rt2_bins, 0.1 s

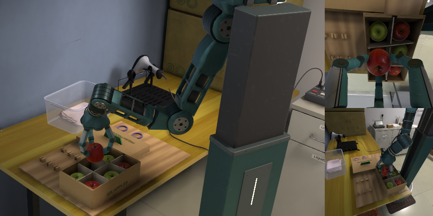R 270 328 880, 0 0 -100, -99 14 0, 55, tips 0 -35 152, 31 18 152, -31 18 152. Base. Camera -961 928 1714, 74 -52 -44, -54 -84 9

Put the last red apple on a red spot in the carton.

0 128 128 128 128 127 129 186 128 128 128 128 128 128 128 128 128 128 128 128
